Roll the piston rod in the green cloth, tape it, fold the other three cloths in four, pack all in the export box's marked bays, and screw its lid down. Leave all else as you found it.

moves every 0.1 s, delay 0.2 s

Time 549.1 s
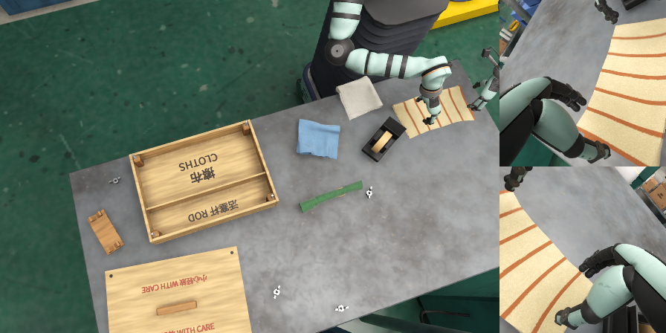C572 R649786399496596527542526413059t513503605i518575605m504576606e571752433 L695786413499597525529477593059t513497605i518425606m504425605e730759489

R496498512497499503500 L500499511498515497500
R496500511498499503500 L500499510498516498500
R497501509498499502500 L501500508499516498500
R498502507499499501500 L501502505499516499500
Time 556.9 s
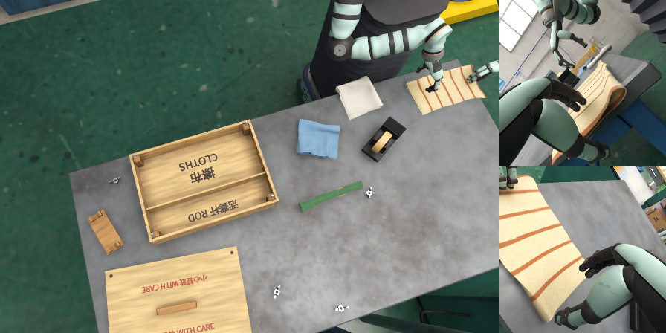C572 R652785426491599514555516418060t513503605i518576605m504576605e572762443 L713807440447582478576558531060t513497604i518424605m503425605e732770521

R476486489498493499500 L496503500495500514500
R476485489498493498500 L497503500495500514500
R476485489497492498500 L497503500495500512500
R474486489497491498500 L497502500496500510500
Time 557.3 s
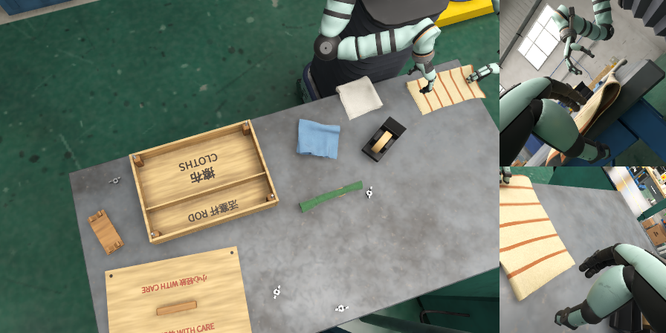C572 R643780421492599510563513423060t513503605i518576605m504576605e560757441 L712808440432568472563573526060t513497604i518424605m503425605e729771516

R473487489498490498500 L498501500497500507500
R473488489498489498500 L498500501498500504500
R473489490498488497500 L499499501
R473489490498487497500e472488513
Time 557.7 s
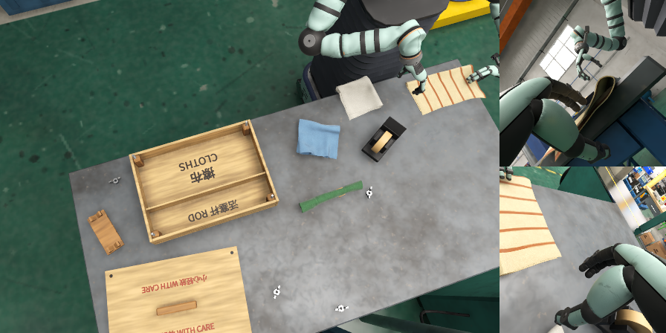C572 R632774416495600506574508433060t513503605i518576605m504576605e546750443 L711809439424556469552583521060t513497604i518424605m503425605e727771512

R473489490497487497500 L500499501500500500500
R474489490497488497500
R481492492498491498500
R488495495499494499500
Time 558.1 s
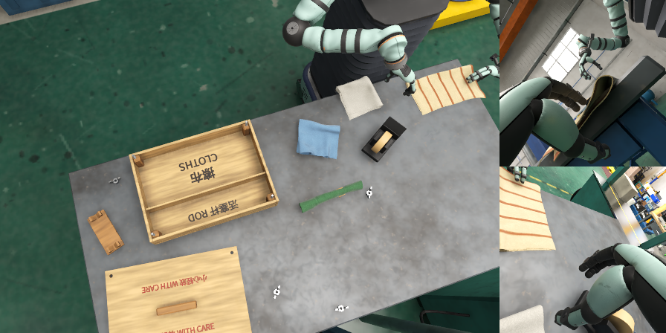C572 R619769410500600501587501450060t513503605i518576605m504576605e534744448 L710809440423555468551583521060t513497604i518424605m503425605e727770511

R494497498
hold
L500498501
hold
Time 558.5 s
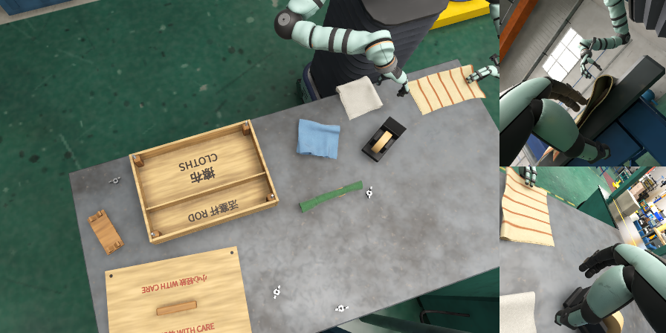C572 R616768408501600500589500455060t513503605i518576605m504576605e531742450 L710809439423556468551583521060t513497604i518424605m503425605e727770511

hold
hold
hold
R501499502
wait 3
